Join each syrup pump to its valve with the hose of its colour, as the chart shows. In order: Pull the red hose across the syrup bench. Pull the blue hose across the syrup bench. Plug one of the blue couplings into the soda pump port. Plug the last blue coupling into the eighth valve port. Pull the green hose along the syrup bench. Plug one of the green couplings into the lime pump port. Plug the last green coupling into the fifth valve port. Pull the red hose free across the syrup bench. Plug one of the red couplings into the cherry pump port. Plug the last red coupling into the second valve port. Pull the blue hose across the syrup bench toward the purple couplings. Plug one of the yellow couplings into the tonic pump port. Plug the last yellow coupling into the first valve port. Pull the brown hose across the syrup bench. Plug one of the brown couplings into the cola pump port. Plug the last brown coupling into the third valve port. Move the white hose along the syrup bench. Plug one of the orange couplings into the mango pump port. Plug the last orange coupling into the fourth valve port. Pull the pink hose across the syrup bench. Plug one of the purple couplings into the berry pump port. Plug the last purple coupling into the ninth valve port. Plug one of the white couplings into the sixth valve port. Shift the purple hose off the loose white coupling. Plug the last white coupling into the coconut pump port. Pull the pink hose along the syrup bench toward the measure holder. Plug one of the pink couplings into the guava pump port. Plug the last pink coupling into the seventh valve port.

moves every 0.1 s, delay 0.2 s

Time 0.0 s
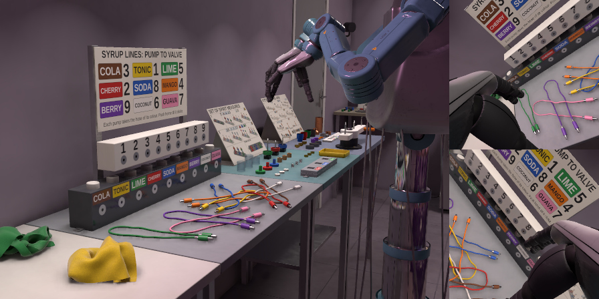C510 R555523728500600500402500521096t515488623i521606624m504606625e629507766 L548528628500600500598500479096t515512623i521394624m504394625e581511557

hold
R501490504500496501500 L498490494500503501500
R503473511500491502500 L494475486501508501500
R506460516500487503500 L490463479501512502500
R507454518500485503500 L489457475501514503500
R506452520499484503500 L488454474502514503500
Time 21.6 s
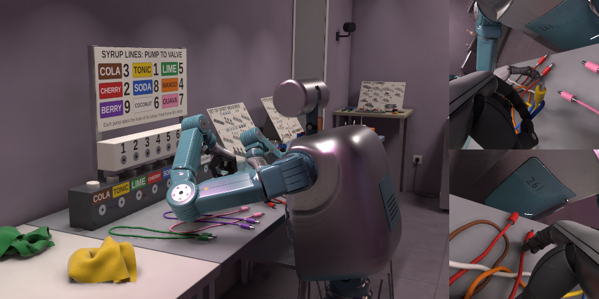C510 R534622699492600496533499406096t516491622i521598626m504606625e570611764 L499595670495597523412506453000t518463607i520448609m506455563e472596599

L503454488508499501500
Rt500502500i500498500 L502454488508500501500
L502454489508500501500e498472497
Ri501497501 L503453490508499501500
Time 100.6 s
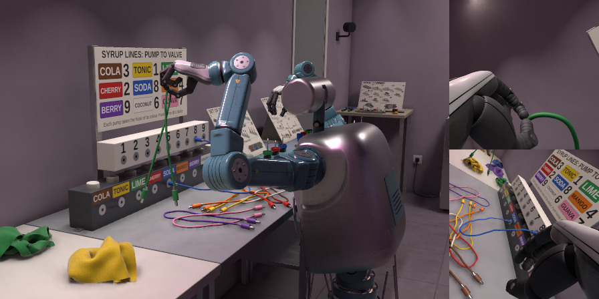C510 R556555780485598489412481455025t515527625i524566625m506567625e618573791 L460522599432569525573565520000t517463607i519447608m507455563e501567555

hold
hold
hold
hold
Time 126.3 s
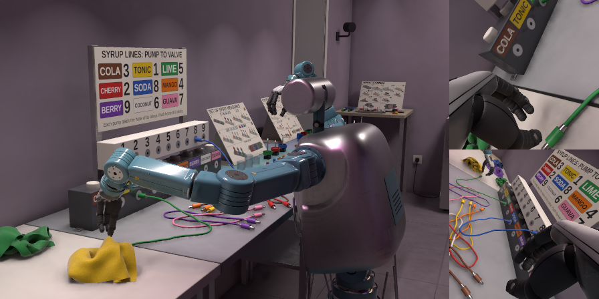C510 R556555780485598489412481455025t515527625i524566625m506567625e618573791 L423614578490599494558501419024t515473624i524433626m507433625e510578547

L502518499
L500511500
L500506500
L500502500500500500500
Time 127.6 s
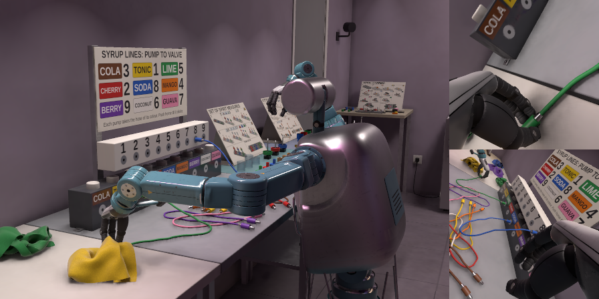C510 R556555780485598489412481455025t515527625i524566625m506567625e618573791 L425623577489599493564502424013t516469625i524440626m507441625e513578545

Lt502474490i498510495m499509494
Lt503473489i498513495m499512494
L500501500
Li497513495
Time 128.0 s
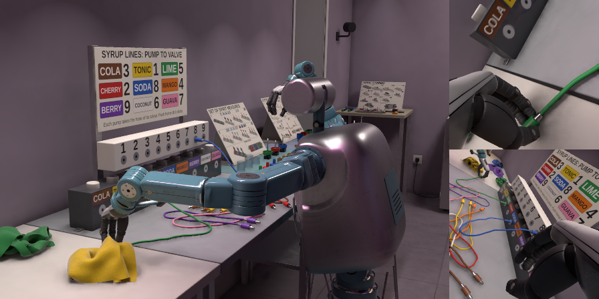C510 R556555780485598489412481455025t515527625i524566625m506567625e618573791 L425623577489599493564502424010t515466624i524441625m506441624e513578545

hold
hold
L500484502501503501500
L501466506502506501500
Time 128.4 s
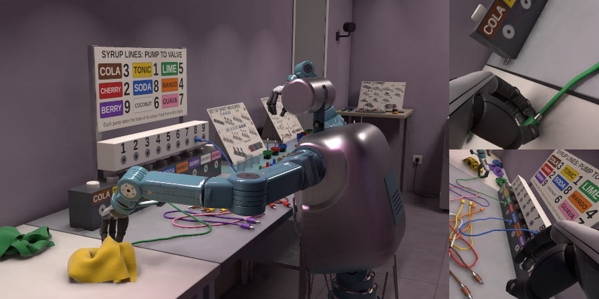C510 R556555780485598489412481455025t515527625i524566625m506567625e618573791 L425623577489599493564502423009t515466623i523441625m506441624e513578545

L504455516503509501500
L507455525504512502500
L510458533504513502500
L512462538505513502500
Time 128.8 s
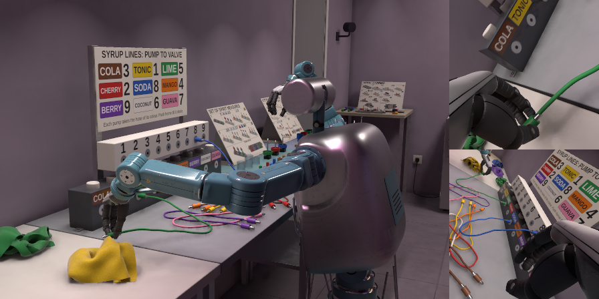C510 R556555780485598489412481455025t515527625i524566625m506567625e618573791 L426609582487599498556505417009t515466623i523441625m506441624e511577546

L513467543505513501500e488496508
L514472545505513501500e487495510
L515476547505513501500e487496511
L516480548504513500500e485497513
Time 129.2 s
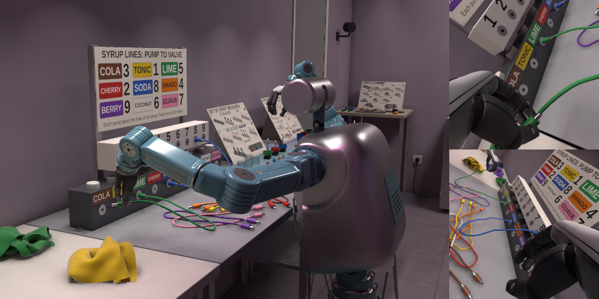C510 R556555780485598489412481455025t515527625i524566625m506567625e618573791 L431594599485599507539513409009t515466623i523441625m506441624e506576550

L516482549504512500500
L516484550505512500500
L517486551505512500500
L518488551505512500500
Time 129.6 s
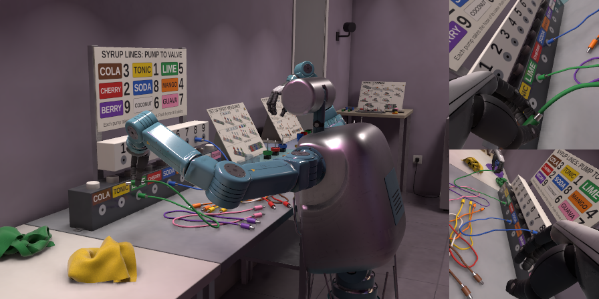C510 R556555780485598489412481455025t515527625i524566625m506567625e618573791 L438585620486598516521518404009t515466623i523441625m506441624e499575556

L518490551505511500500
L517492551504511500500e484497522
L517493551504511499500e483496525
L518493552505511499500e482497529
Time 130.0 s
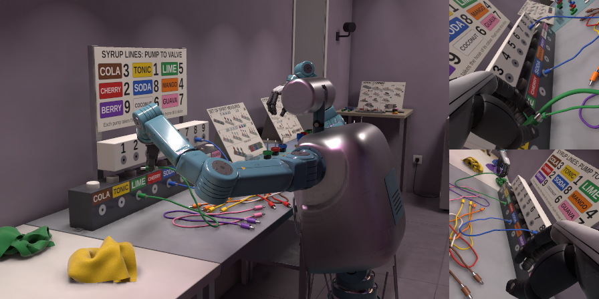C510 R556555780485598489412481455025t515527625i524566625m506567625e618573791 L446580642489596524505525403009t515466623i523441625m506441624e492574565

L518495552505511499500e483499530
L517495552504511499500e484499533
L517495552504511499500e485499536
L517495552505511499500e486499539
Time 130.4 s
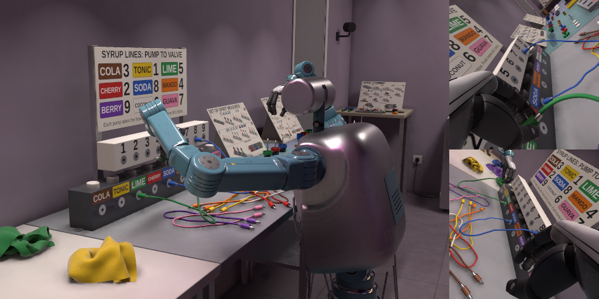C510 R556555780485598489412481455025t515527625i524566625m506567625e618573791 L453577665495595531489530405009t515466623i523441625m506441624e485573578

L516496552505512499500e488500542
L515497552504512498500e490500546
L512497549504511498500e493499546
L508497544504510498500
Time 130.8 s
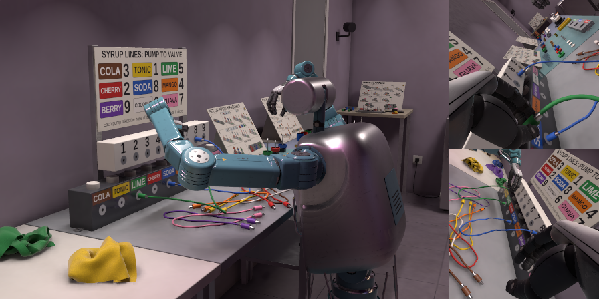C510 R556555780485598489412481455025t515527625i524566625m506567625e618573791 L460575687503593537473536411009t515466623i523441625m506441624e479572597

L502497536503510499500
L497498528503509499500t502475490i498514495
L496498516
L498499505501501500500
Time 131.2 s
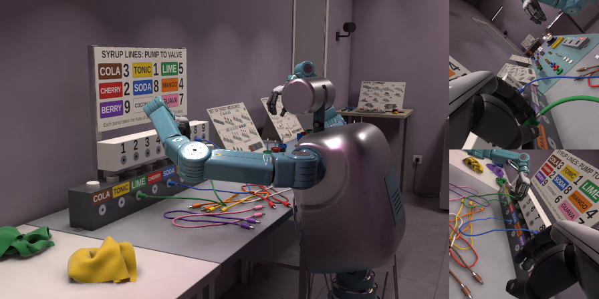C510 R556555780485598489412481455025t515527625i524566625m506567625e618573791 L463574705512591540461541418009t515466623i523441625m506441624e479572615

hold
hold
L500501500
hold
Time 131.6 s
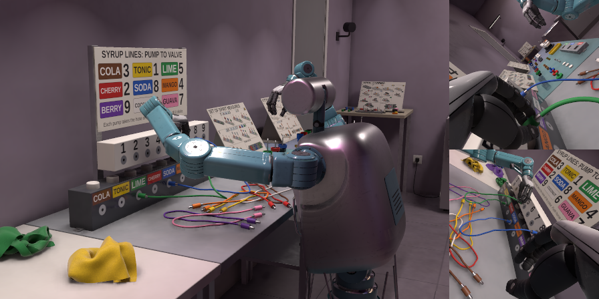C510 R556555780485598489412481455025t515527625i524566625m506567625e618573791 L462574708513590541459543419009t514466624i523441625m506441624e479571617

L500500500
hold
hold
hold
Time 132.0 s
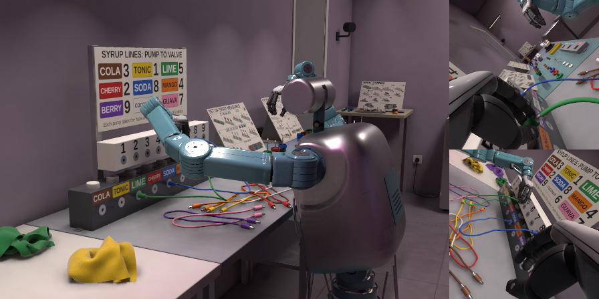C510 R556555780485598489412481455025t515527625i524566625m506567625e618573791 L462574708513590541459542419009t514466624i523441625m506441624e479571617

hold
hold
hold
hold
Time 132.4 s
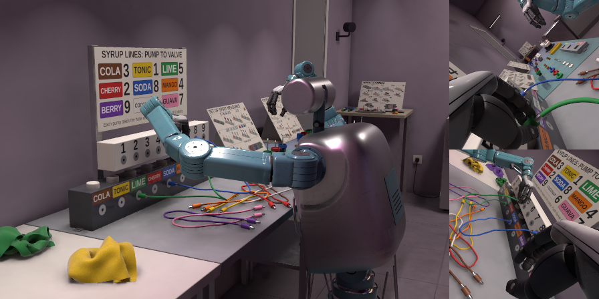C510 R556555780485598489412481455025t515527625i524566625m506567625e618573791 L462574708513590541459542419009t514466624i523442625m506441624e479571617

L494507497500499500500
L489513495
L487511497500499500500
L489505501
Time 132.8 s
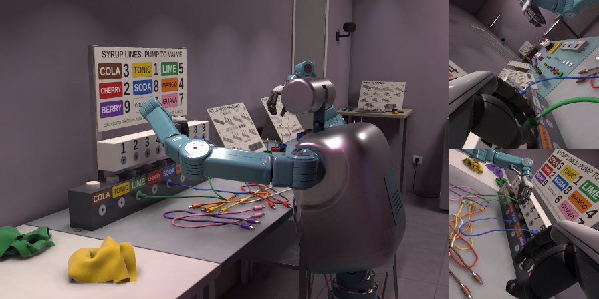C510 R556555780485598489412481455025t515527625i524566625m506567625e618573791 L460577707512590541460542419009t514466624i523442625m506441624e479573616

L493501503
L495500503
L495500502
L496500502
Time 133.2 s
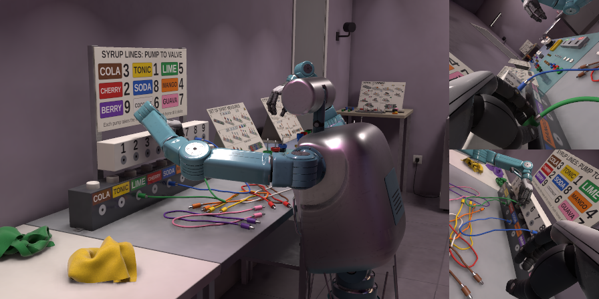C510 R556555780485598489412481455025t515527625i524566625m506567625e618573791 L457578707512590541460542419009t514466624i523442625m506441624e479573619

hold
Lt504475490
L499500500
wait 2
L498501501
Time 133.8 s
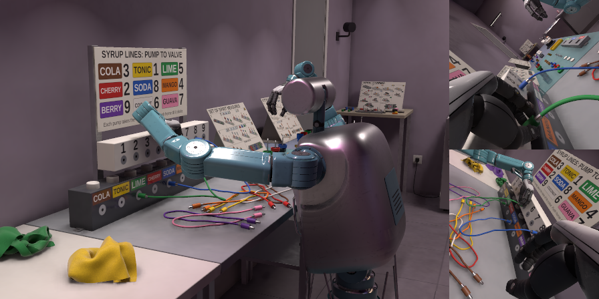C510 R556555780485598489412481455025t515527625i524566625m506567625e618573791 L456578708512590541460542419009t514466624i523442625m506441624e479572620

L497501502
L496501502
L494501502500499501500
L493502502
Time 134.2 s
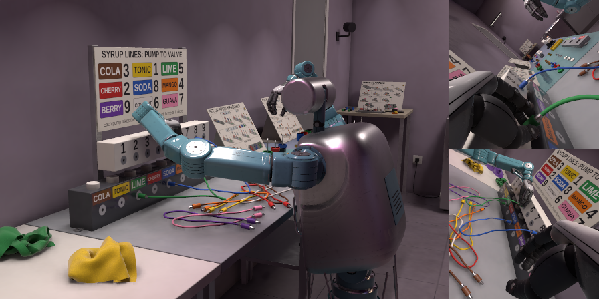C510 R556555780485598489412481455025t515527625i524566625m506567625e618573791 L455578708512590541460542419010t515466624i523441625m506441624e479572621

L493502502
L493502502
L492502502
hold
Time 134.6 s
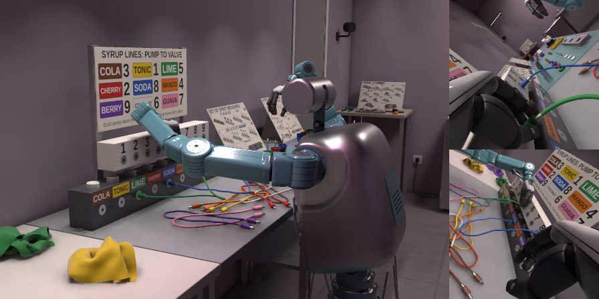C510 R556555780485598489412481455025t515527625i524566625m506567625e618573791 L454578709512590541460542419009t515466624i523441625m506441624e480571623

hold
hold
L494503501500499499500
L492503501
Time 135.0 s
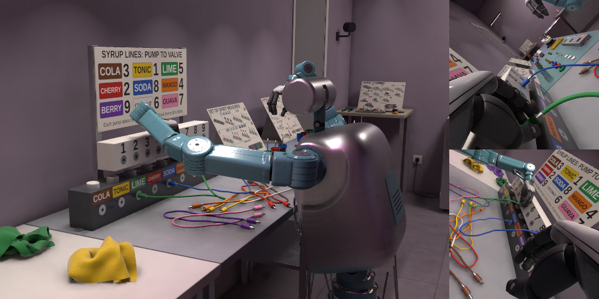C510 R556555779485598489412481455025t515527625i524566625m506567625e618573791 L453578709512590541459542419009t517466624i523441625m506441624e480571624

L491503501499500499500
L490503501t499475490i498515494
hold
hold
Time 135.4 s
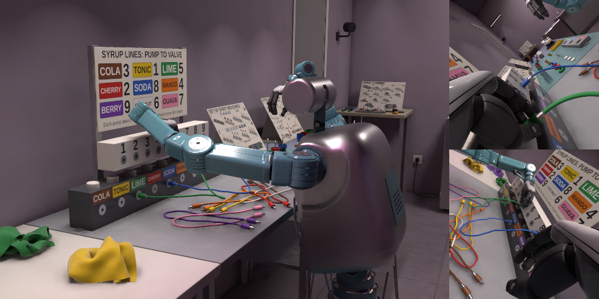C510 R556555779485598489412481455025t515527625i524566625m506567625e618573791 L453578709514590541459542419009t519465624i523441625m506441624e481570627

Lt500475489i498513495
hold
Lt500481492i498510496m500509496
L495503500t499493498i499504499m500503499
L498502500t499501500i499500500m499500500
L501502500t499502500i499499500m499499500
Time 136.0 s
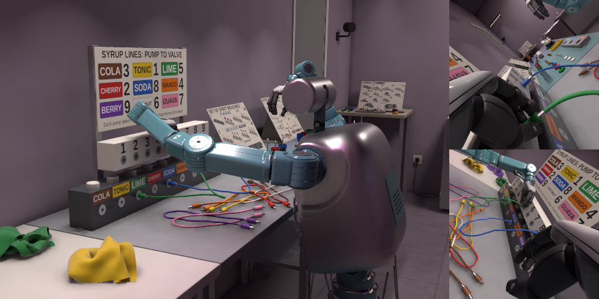C510 R556555780485598489412481455025t515527625i524566625m506567625e618573791 L452578709513590541459542419010t520465624i525440626m507440625e481569627

L503501499500499500500t499502500i499499500m499499500
L504501499501499501500t500502500i500498500m500498500
L505501499t500502500
L505501499501500502500
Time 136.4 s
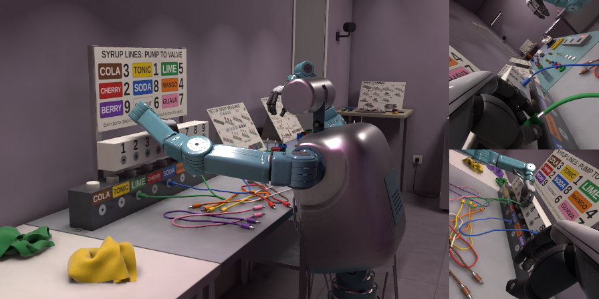C510 R556555780485598489412481455025t515527625i524566625m506567625e618573791 L453578709512590541460542419015t519468624i524438626m506438625e480571624

L505501498e498500489
Le499500492
Re501498500 Li500499500
L501500500500500500500t499500500
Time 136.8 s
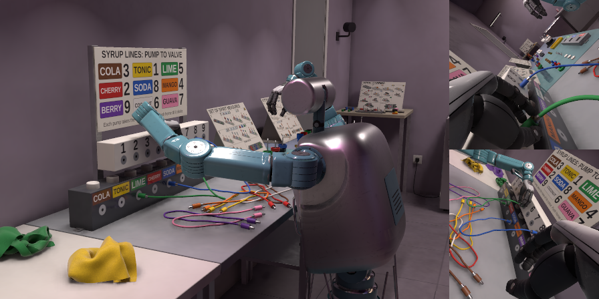C510 R556555780485598489412481455025t515527625i524566625m506567625e618573791 L455578708510590542459542419017t519469624i524437626m506437625e479572620

L501500500t498501500m500499500
Lt497501500
Li499503499m500501500
Lt498497500i499507499m500504500
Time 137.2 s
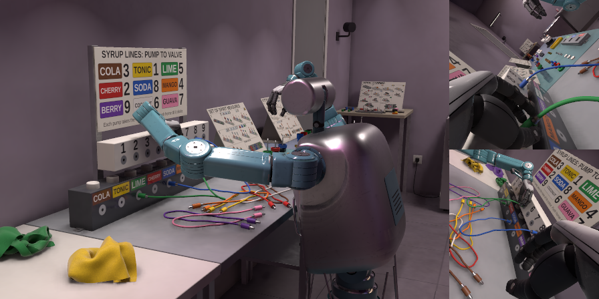C510 R556555780485598489412481455025t515527625i524566625m506567625e619573791 L455578708510590542459542419018t517470624i524436626m506437625e479572620

Li500506500
Lt500497500i500504500m500504500
Lt500499500i500501500m500501500
Lt501488497i499506498m500505498
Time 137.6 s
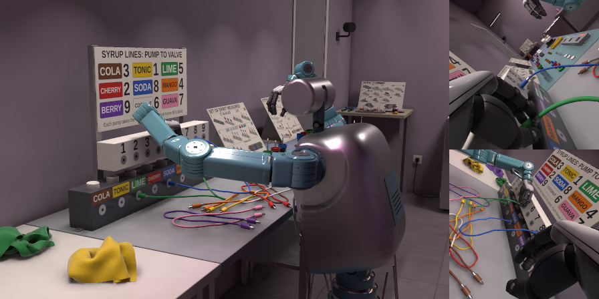C510 R556555780485598489412481455025t515527625i524566625m506567625e619573791 L455578708510590542459542419013t515469624i524441626m506440625e479572620

Lt502478492i498510496m500510495
Lt503474489i497513494m499512493
Lm499512494
Lt503474489i497515494m499514494
Lt503475490
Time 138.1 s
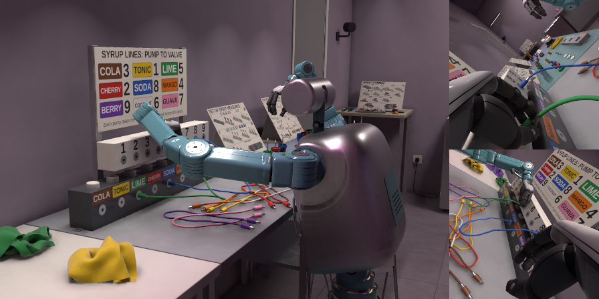C510 R556555780485598489412481455025t515527625i524566625m506567625e619573791 L455578708510590542459542419009t515466623i524442625m506441625e479572620

hold
hold
L498500500500500499500
L497499500499501498500
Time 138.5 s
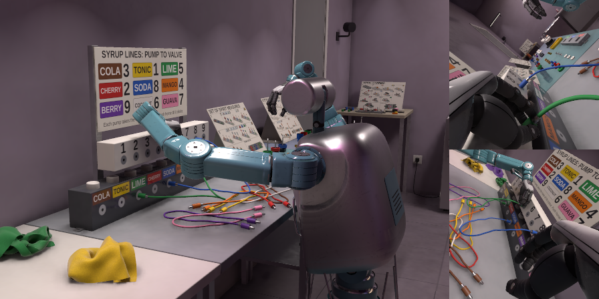C510 R556555780485598489412481455025t515527625i524566625m506567625e619573791 L455578708510590542459542419009t515466624i524442625m507441625e479572620

L496500501
L494501501
L493501501
L492501501
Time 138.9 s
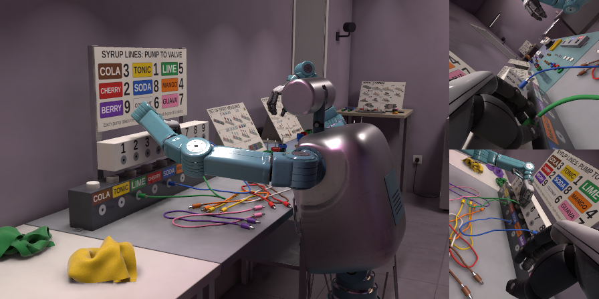C510 R556555780485598489412481455025t515527625i524566625m506567625e619573791 L455578708512590541459542419009t516466624i524442625m507441625e479571622

L493502501
hold
hold
hold
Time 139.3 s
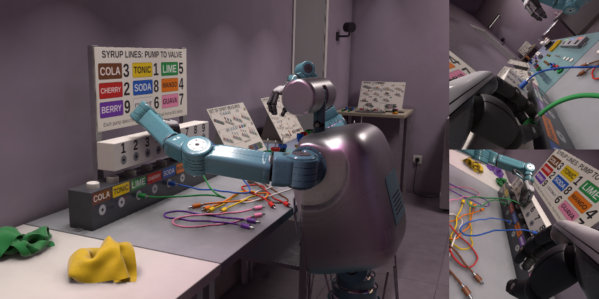C510 R556555779485598489413481455025t515527625i524566625m506567625e619573791 L455578708513590541458542420009t517466624i524442626m507441625e480571623

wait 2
L493502501500498501500
L492503502501497502500
L491503501
L489503500
L489503501500498500500
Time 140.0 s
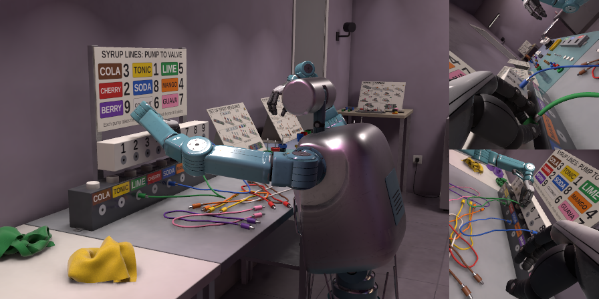C510 R556555779484598489413481455025t515527625i524566625m506567625e619573791 L454578709511590542459542419009t518466624i525441626m507441625e480571623

hold
hold
L493503500
hold
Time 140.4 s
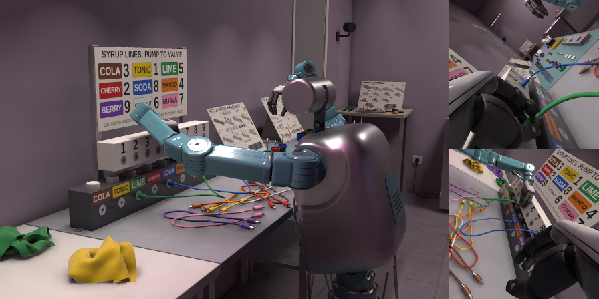C510 R556555780485598489412481455025t515527625i524566625m506567625e619573791 L453578709511590542459542419009t517465624i525441626m507440625e480571623

Lt501481493i497512496m499511495
L495502500t500493498i499504499m499504499
L497502499t500501500i500499500m500499500
L500502499t500501500
L503499499t499502500i500499499m500499499
L507490498t500503500i500499499m500499499
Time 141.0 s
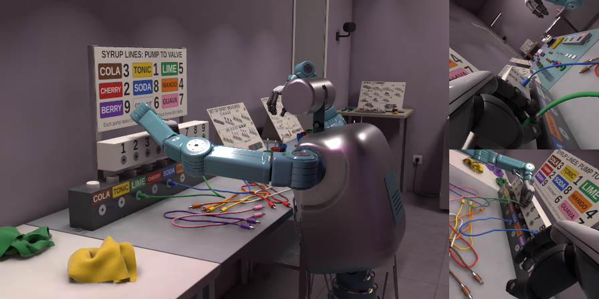C510 R556555780485598489412481455025t515527625i524566625m506567625e619573791 L453578709510590542460542419013t518467624i525438626m507438626e479571622

L511480494t499506500i500494500m500495500
L515475486499498500500t499506500i499494500
L517477477498495500500t498503500i499496500m499497500
L515482464497493500500i499499500e499493455
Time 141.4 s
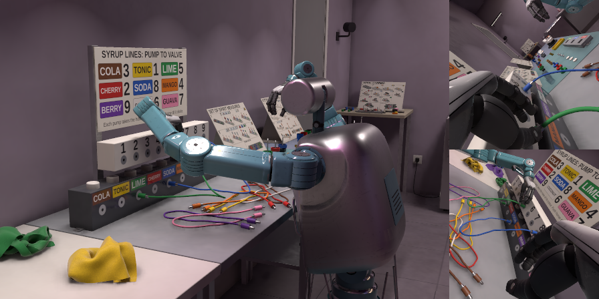C510 R556555780485598489412481455025t515527625i524566625m506567625e619573791 L457571706510591541461542418023t517472624i525434626m507434626e479569617

L511488453496491499500
L508492448495490499500
L506493447495490499500i500501500
L506493448495490498500
